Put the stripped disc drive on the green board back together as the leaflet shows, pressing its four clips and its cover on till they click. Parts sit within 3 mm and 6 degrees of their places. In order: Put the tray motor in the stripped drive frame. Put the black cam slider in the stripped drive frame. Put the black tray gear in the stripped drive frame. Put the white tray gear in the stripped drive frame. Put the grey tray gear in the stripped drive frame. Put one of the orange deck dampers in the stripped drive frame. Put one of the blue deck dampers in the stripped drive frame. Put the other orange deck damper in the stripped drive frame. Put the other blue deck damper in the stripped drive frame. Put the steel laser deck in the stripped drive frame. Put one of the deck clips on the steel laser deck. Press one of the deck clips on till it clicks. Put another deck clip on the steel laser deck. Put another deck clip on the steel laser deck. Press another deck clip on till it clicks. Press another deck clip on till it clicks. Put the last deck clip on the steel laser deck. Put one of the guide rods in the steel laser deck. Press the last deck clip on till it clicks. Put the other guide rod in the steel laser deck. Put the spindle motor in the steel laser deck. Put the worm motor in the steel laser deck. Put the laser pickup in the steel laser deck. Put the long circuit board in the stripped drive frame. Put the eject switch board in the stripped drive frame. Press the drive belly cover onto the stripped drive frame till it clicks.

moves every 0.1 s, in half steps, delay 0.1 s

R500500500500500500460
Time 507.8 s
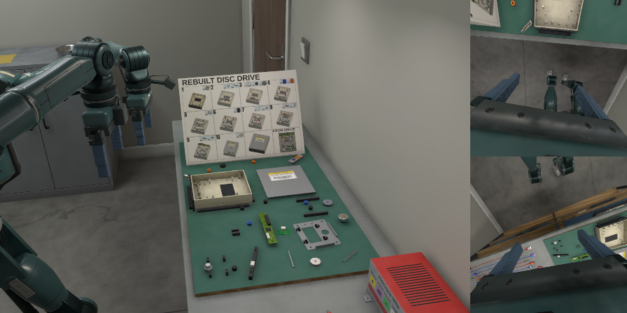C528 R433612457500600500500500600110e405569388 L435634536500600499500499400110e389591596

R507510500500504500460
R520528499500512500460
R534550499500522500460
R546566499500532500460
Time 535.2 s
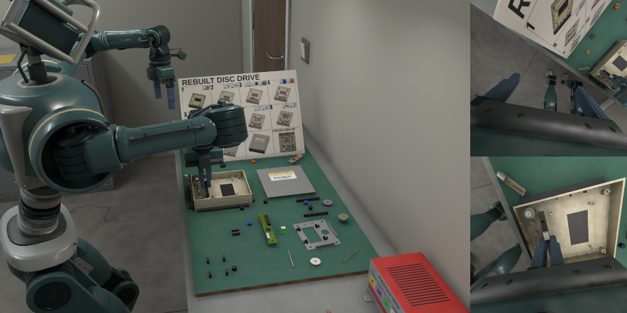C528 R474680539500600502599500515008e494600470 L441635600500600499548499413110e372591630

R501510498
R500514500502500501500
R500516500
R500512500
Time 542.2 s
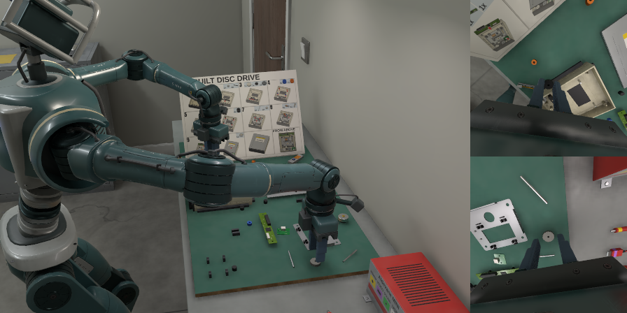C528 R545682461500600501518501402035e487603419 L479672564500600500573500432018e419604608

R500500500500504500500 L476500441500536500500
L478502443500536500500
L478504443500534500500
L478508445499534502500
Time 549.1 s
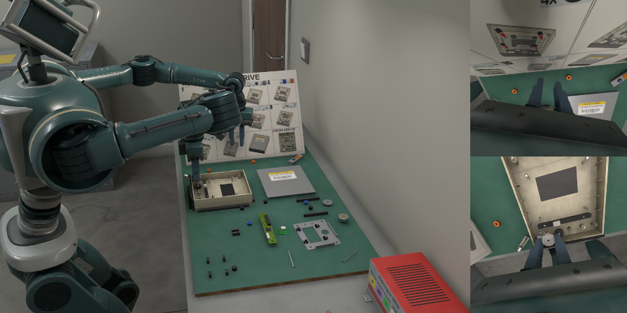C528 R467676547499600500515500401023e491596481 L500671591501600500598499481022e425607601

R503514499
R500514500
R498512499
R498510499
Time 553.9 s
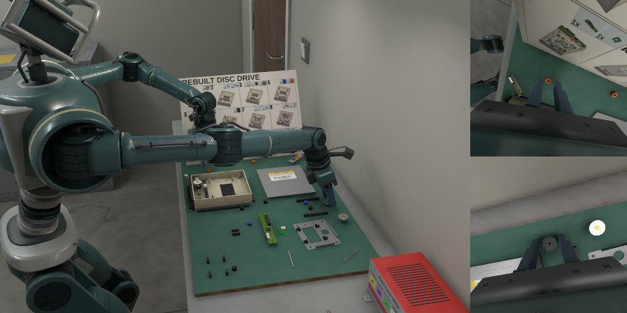C528 R566686524529595506515501401039e492615477 L475682577501600500595500531022e412608614

hold
hold
R500498500500500500482
hold
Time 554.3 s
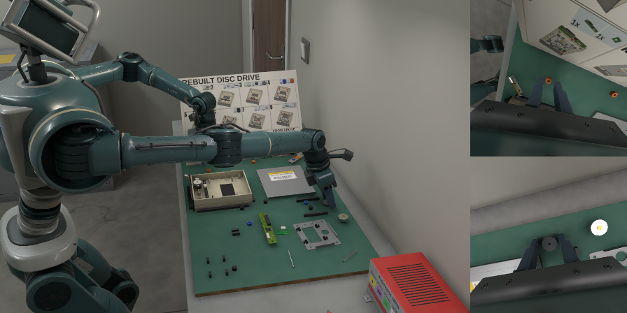C528 R566687524530595506515501401039e492616477 L475682577501600500595500531022e412608614

hold
hold
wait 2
R500486500 L507488504
R497470501 L512474508500498500500
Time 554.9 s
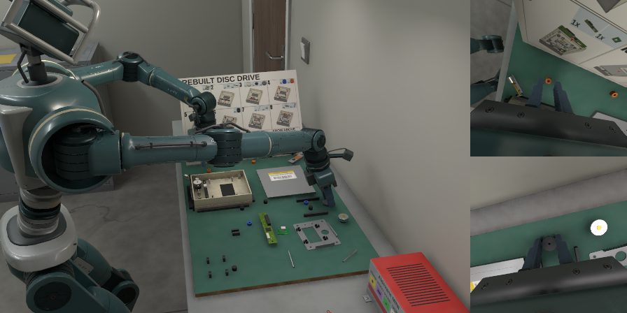C528 R566687524530595506515501401028e492616477 L475682577501600500595500531022e412608614

R475458502 L517464511
R445460507 L517462514
R419468511 L517464514
R399482513500500500500 L516470513500498500500
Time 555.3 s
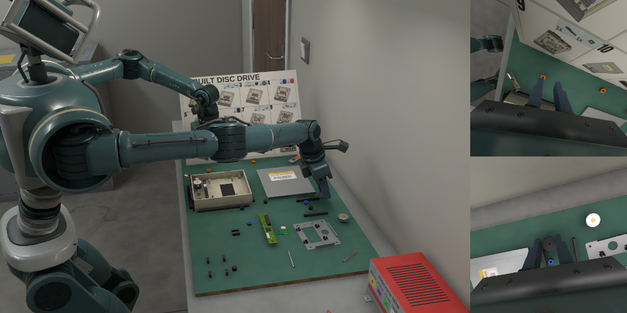C528 R560680525530595506515501401028e495608469 L478676579501600500595500532022e413605614

R388492515 L510484507
R386494517
R386494517e497464486
R386494517
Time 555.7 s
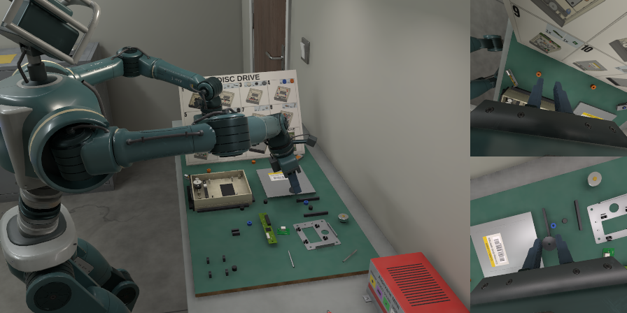C528 R538677528530595506515501401028e496599459 L480671580500600500594500533022e413603613

R385494515
R386494517
R386494517
R386494517
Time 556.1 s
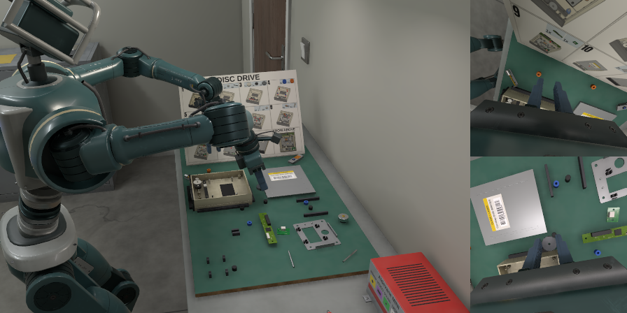C528 R514675531530595506515501401028e495594459 L480671580500600500594500533022e413603613

R386494517
R386494517e491484547
R389496516
R393500514
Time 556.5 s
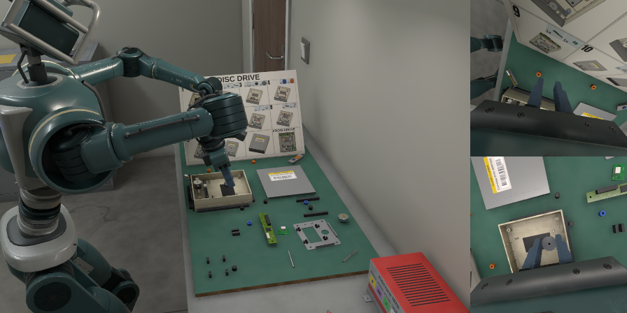C528 R491674534530595505515501401028e494591466 L480671580500600500594500533022e413603613

R413508512
R437516509
R465514506
hold
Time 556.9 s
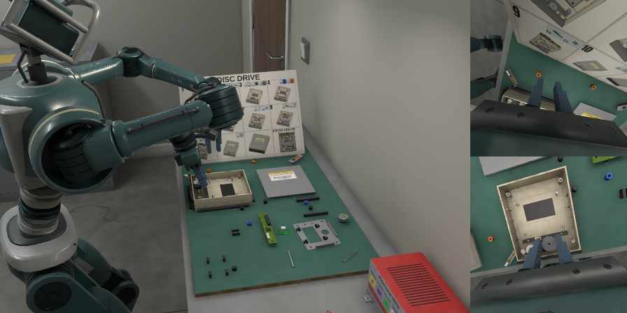C528 R474675536530595505515500401028e492591476 L480671580501600500594500533022e413603613

R500502500
hold
hold
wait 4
R502502497
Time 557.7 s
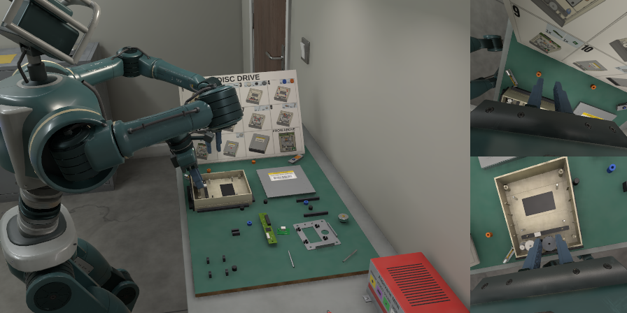C528 R471676536530595505515500401028e491592477 L480671580501600500594500533022e413603613

R502506494
R501512496498500499500
R500512500
R500512500
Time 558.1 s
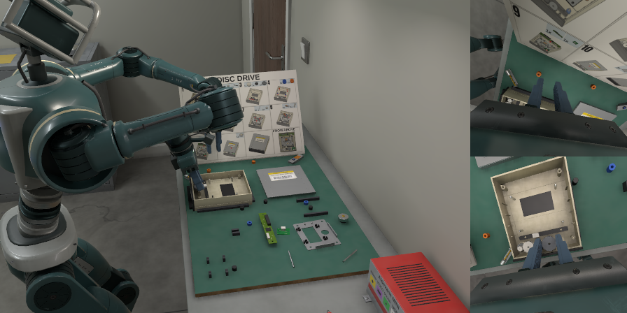C528 R471678536530595504515500401028e492593477 L480671580501600500594500533022e413603613

R498510499
hold
hold
R500504500
R503502499
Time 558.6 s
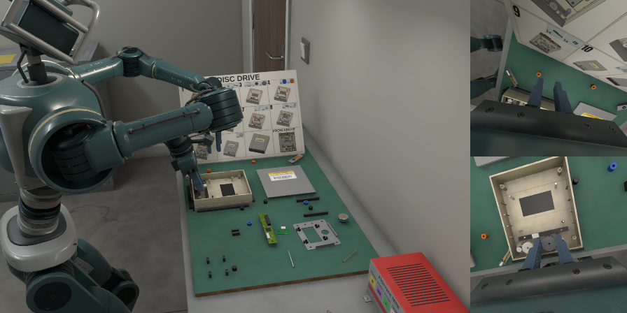C528 R471679536531595504515500401028e491593477 L480671580501600500594499533022e413603613

R502502501
R501502503
R496502502
R494502501
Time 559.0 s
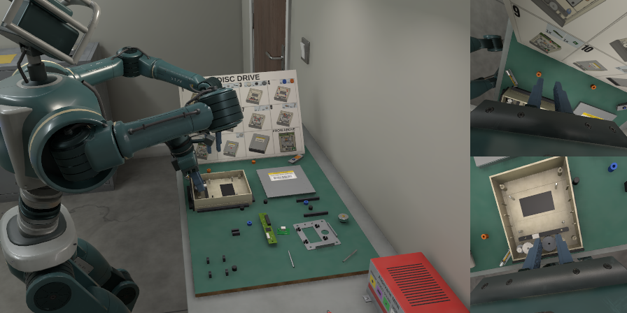C528 R471679536530595504515500401028e491593477 L480671580501600500594500533022e413603613

R494502498
R496502495
R499504494
R502504497
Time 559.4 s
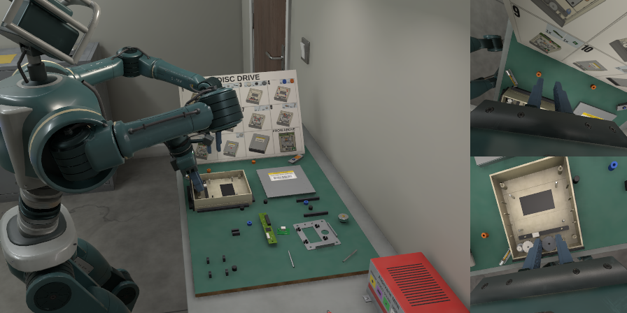C528 R470679536530595504515500401028e491593478 L480671580501600500594500533022e413603613

R504502498
R504502498
R503502499
R502502501
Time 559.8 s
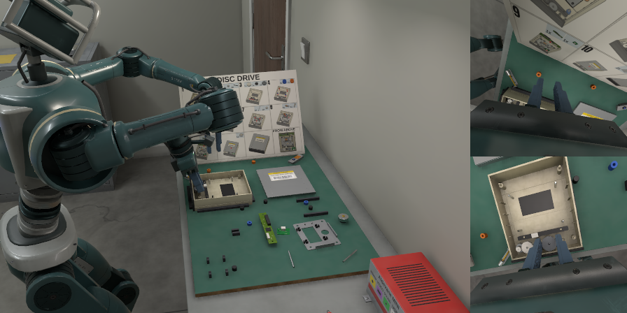C528 R471679535530595504515500401028e492594477 L480671580501600500594500533022e413603613

R499502502
hold
hold
hold
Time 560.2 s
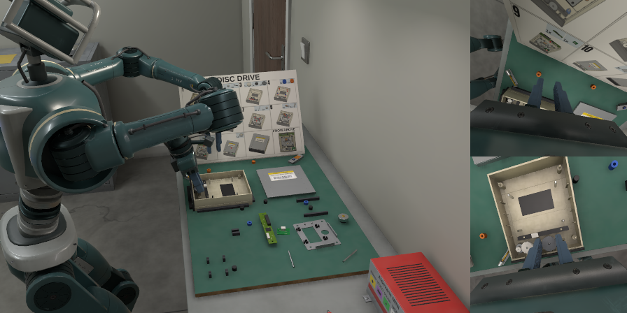C528 R471679536530595504515500401028e492594478 L480671580501600500594500533022e413603613

R500500500500500500510
R500500500500500500504
hold
hold
hold
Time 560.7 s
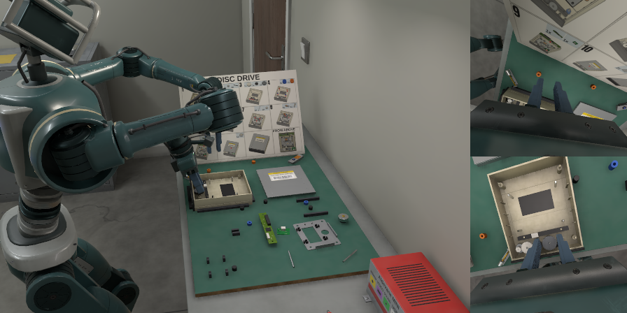C528 R471679536530595504515500401032e492594478 L480671580501600500594500533022e413603613

hold
R500486500 L493512496500496500500
R502472497e499478490 L487524491500490500500
R514460478501500503500e505466460 L480536487500484500500
R525460454501500506491 L479542484500480500500
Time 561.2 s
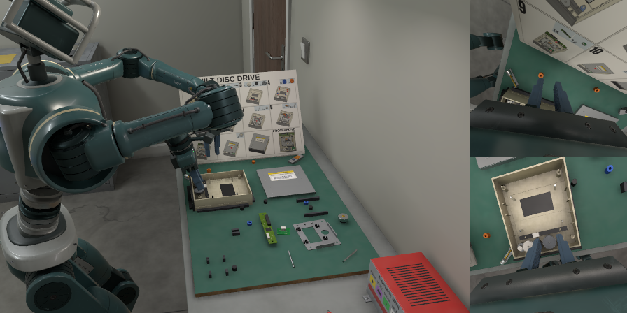C528 R471676535530595504515500401032e491592477 L479675579500600500593500537022e413604614

R539472430500500507500 L481538485500484500500
R547484414498500506500 L488528490501488498500
R552492405498500506500 L493516496
R552496405497498508500e492498377
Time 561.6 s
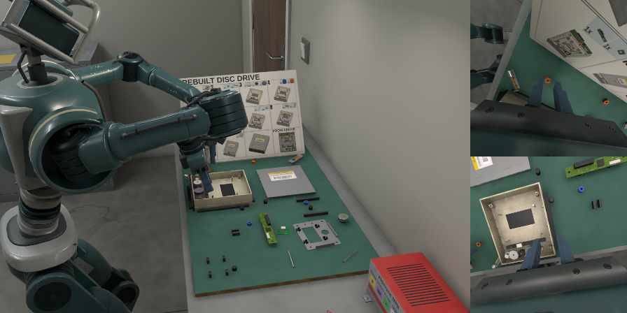C528 R480670520526597505515501401032e494588458 L475682577501600500588499547022e412608614

R552496405497498508500e481500383
R550496406498500506500
R549498407498500506500
R546502415498500506500
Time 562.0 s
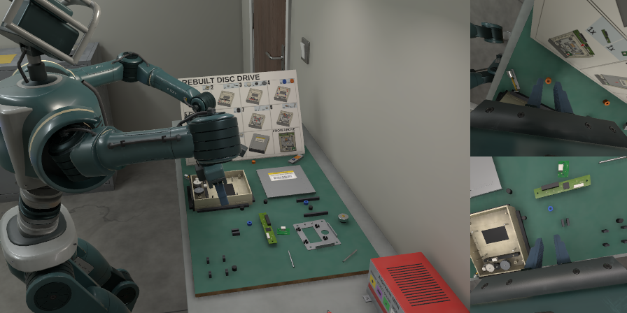C528 R490669500521598504516501401023e490588432 L475682577501600500588499547022e412608614

R537510433497500505500e471536424
R525516454498500503500e480532454
R513514477
hold
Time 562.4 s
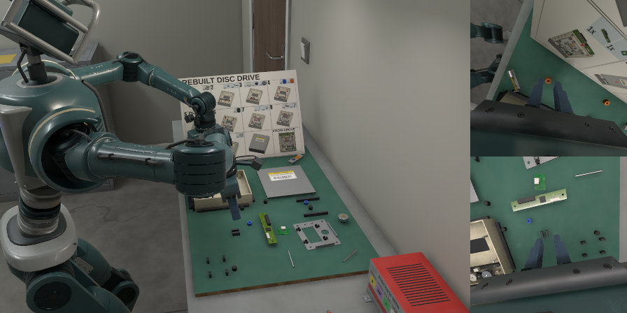C528 R497671489517598504516501401023e484595415 L475682577501600500588499547022e412608614

R500500500
hold
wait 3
L499512502499498502500
L499524502
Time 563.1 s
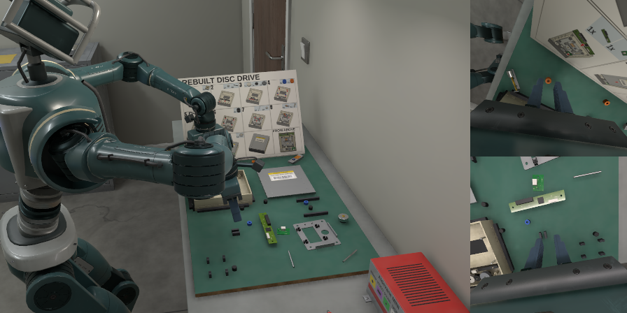C528 R497672488517598503516501401023e484595414 L475682577501600500588499547022e412608614

L499530502
L500526500
hold
L498506499
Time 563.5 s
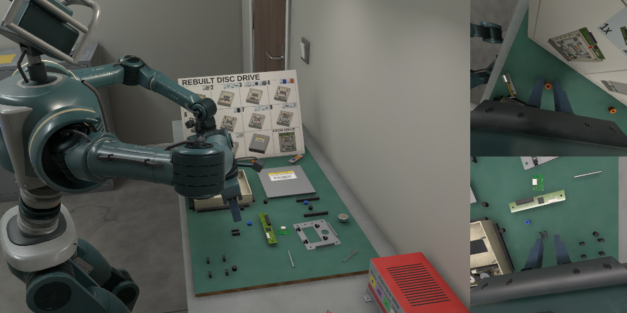C528 R497672488517598503516501401023e484595414 L475688577500600500588500548022e413611614

hold
L500500500
L500500500500500500486
hold
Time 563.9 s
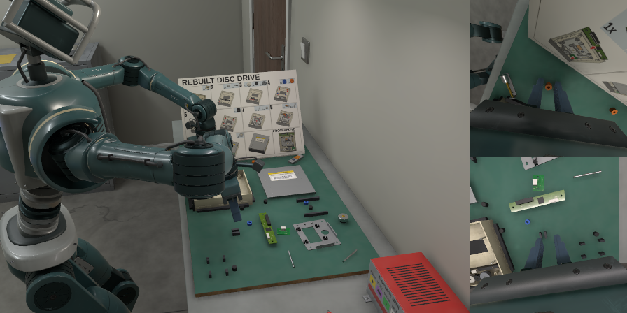C528 R497672488517598503516501401023e484595414 L475688577500600500588500548022e413611614

L500500500
hold
hold
L500500500500500500496
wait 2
L500488500
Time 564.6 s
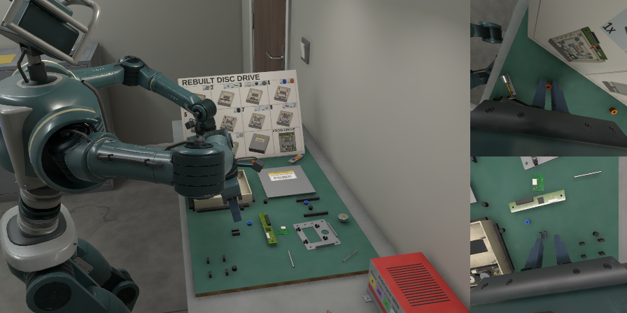C528 R497672488517598503516501401023e484595414 L475688577500600500588500548012e413611614

L501472498500498500500
L507452486500488500500
L515442469500478500500
L528446442500470500500
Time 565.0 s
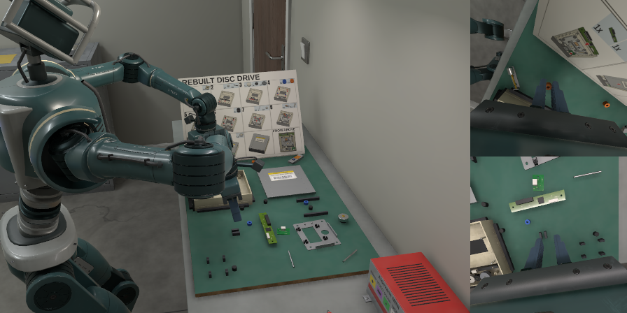C528 R497672488517598503516501401023e484595414 L476681575500600500585500553012e413608614

L540460421500464500500
L546476408500462500500e561488432
L546488404500462500500e558490426
L547496402500464500500
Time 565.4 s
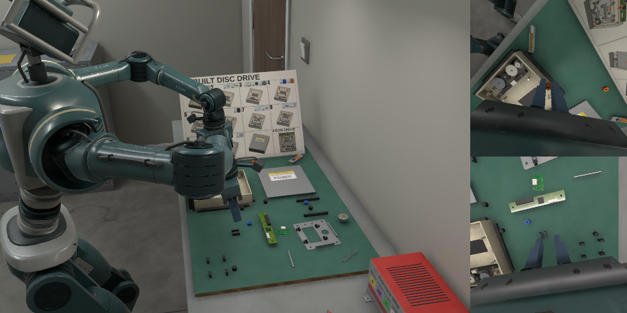C528 R497672488517598503516501401023e484595414 L484673558500600500569500572012e422605604

L547500402500464500500
L548504405499464497500
L544510411499466497500
L532516433499472497500
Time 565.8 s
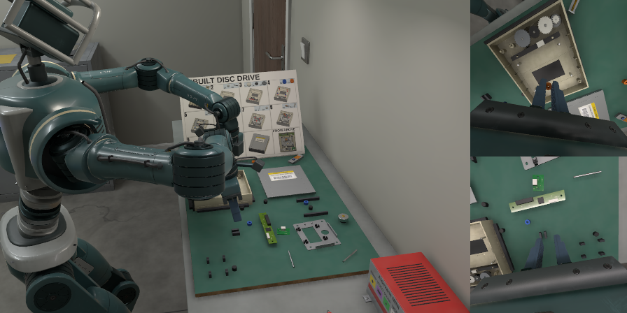C528 R497672488517598503516501401023e484596414 L494674538500600500548500588012e434606586

L520520458500480500500
L510514480500490500500
hold
hold
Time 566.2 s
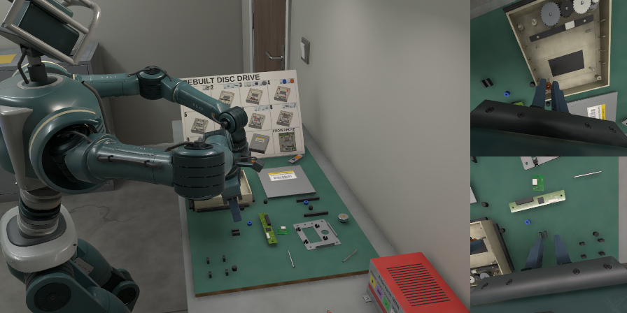C528 R497672488517598503516501401023e484596414 L498677530500600500536500593012e438609574

hold
hold
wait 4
L502508501
L502514501
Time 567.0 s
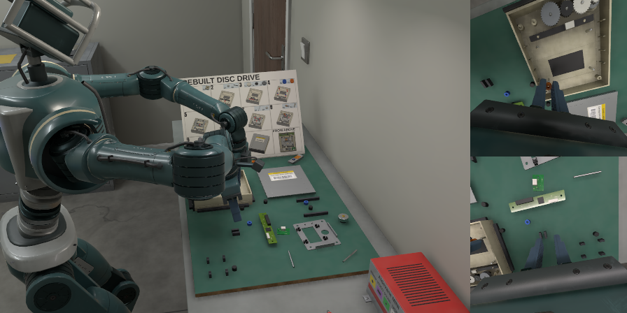C528 R497672488517598503516501401023e484596414 L497677530500600500537500593012e438609574

L502518501
L500516500
L499512502
L499510502
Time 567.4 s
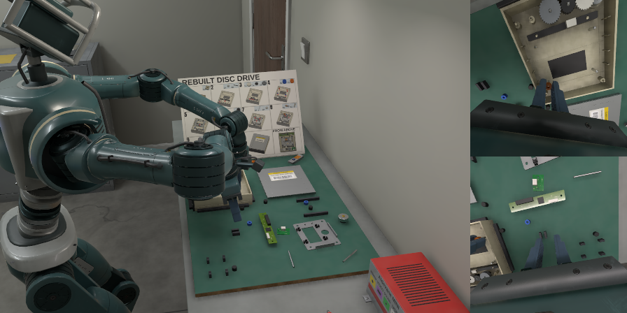C528 R497672488517598503516501401023e484596414 L498680530500600500537500593012e438610574

L500514500
L500520500
L500520500
L500514500
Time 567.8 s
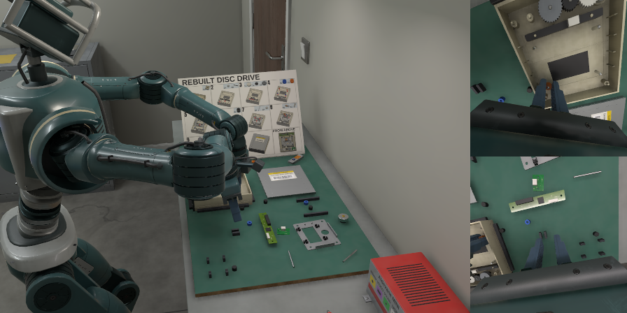C528 R497672488517598503516501401023e484596414 L498683530500600500537500593012e438612573

hold
hold
L500502500500500500510
L500502500500500500504
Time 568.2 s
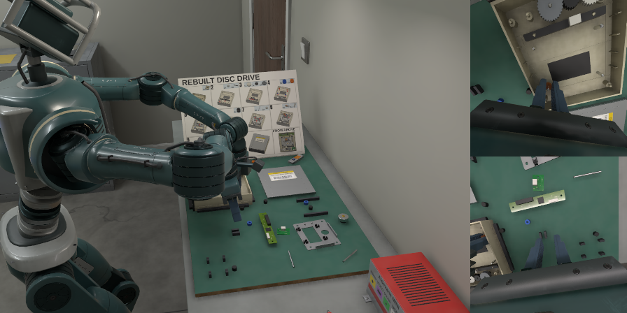C528 R497672488517598503516501401023e484596414 L498684530500600500537500593012e438613573

hold
hold
hold
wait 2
R511508517 L500468500
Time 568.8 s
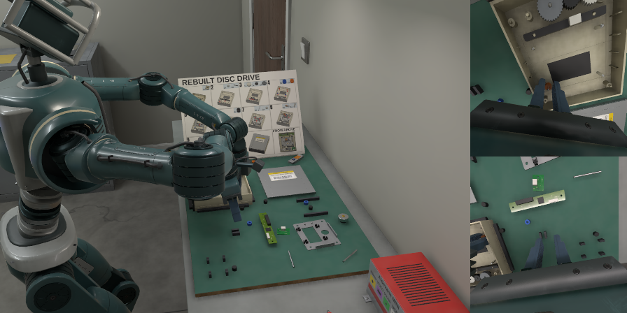C528 R497672488517598503516501401023e484596414 L498685530500600500537500593016e438613573

R524520537 L501438506498498499500
R536532555499502502500 L510434533499488494500
R540538560e535502578 L517454561497476491503
R534538551 L525478583496470488500
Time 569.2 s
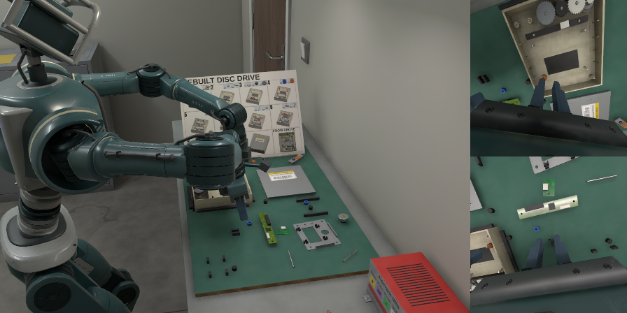C528 R503677496516599503515500401023e488596422 L499674534503600499531500595016e437608577

R522532536 L526494591496470488500
R511520517 L527504594499470487500
L529504595499470487500
L528504597500470486500
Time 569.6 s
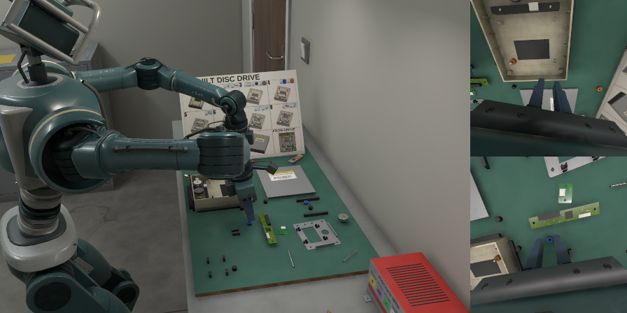C528 R507682502516599503515500401023e492597432 L504673553512599498510500600019e432606588

L526504598500470486500
L528506597502470487500
L528510597502470487500
L526518589502472487500
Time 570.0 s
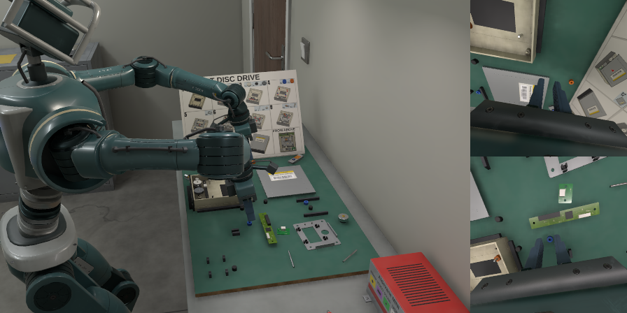C528 R507682502516599503515500401023e492597432 L510674574522598502488501599019e428607596

L522528579503472488500
L515536553504478491500
L509536527503484492500
L503522509
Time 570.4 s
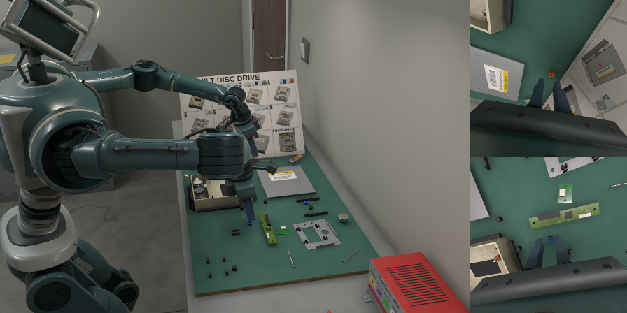C528 R507682502516599503515500401023e492597432 L514680588529596508470501596019e426611598

hold
hold
hold
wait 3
R500514500
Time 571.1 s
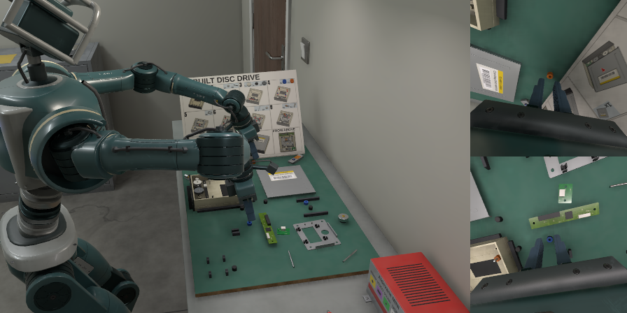C528 R507682502516599503515500401023e492597432 L515682589530595509468501595019e426612598

R498526499
R498530499
R498526499
R500516500
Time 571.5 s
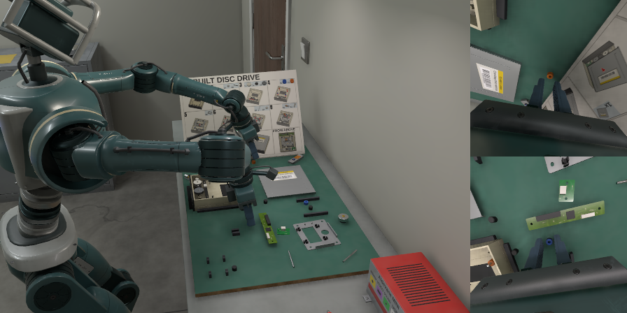C528 R507687502516599503515500401023e493599433 L515682589530595509468501595019e426612598

hold
hold
R500500500500502500485
hold
hold
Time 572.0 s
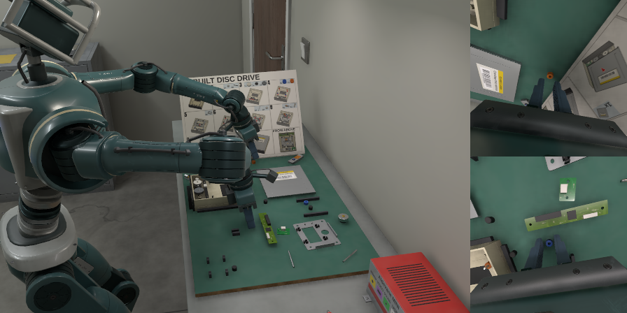C528 R507688502517599503514500401019e493600434 L515682589530595509468501595019e426612598

hold
hold
hold
R500486500
R499470502
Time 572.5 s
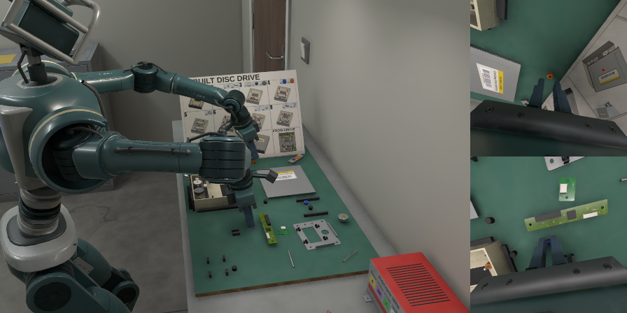C528 R507688502516599503514500401011e493600434 L515682589530595509468501595019e426612598

R492450509
R480440520
R461446541e504466527
R445460559
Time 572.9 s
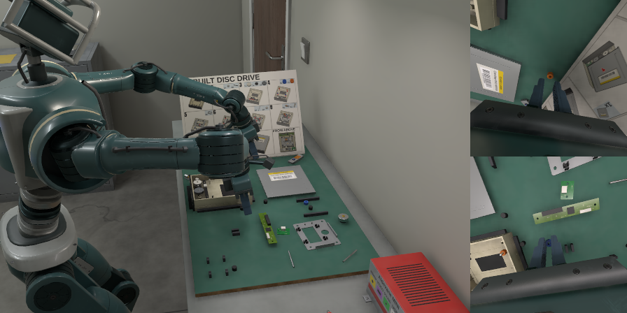C528 R504677505517599503514500401011e492597433 L515682589530595509468501595019e426612598

R434478569
R429492573
R431504572
R437510567e504500582
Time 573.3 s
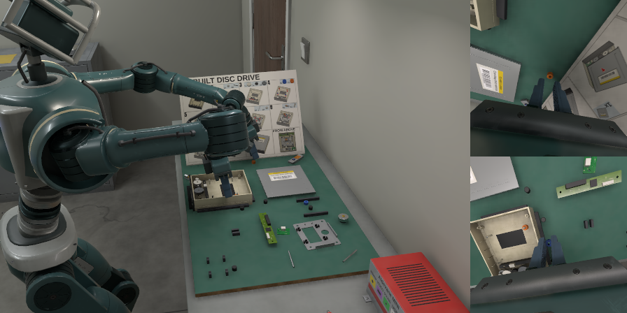C528 R490673519517599502514500401011e494593447 L515682589530595509468501595019e426612598

R453516550
R469520532
R486516515
R495506504
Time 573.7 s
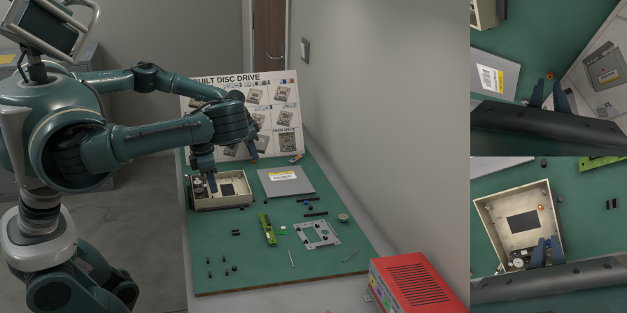C528 R481676528517599502514500401011e495594461 L515682589530595509468501595019e426612598

hold
hold
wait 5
R500506500501498498500 L502512501
R503512499 L502524501
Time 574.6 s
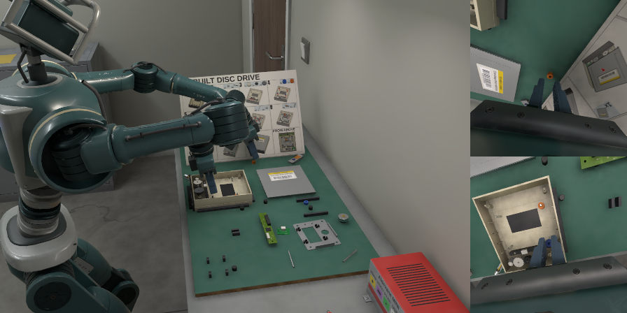C528 R481677528517599502514500401011e495595462 L515682589530595509468501595019e426612598

R503516499 L500530500
R500516500502500501500 L500524500
R497512501 L500514500
R498508499
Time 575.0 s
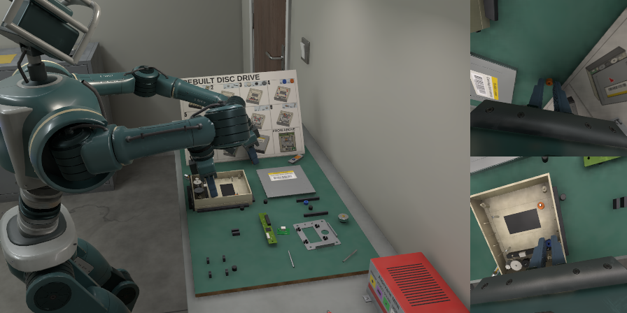C528 R481680528517599503515501401011e495596462 L515687589530595509468501595019e427615597

R500514500 L501500498
R500522500
R500520500
R500512500
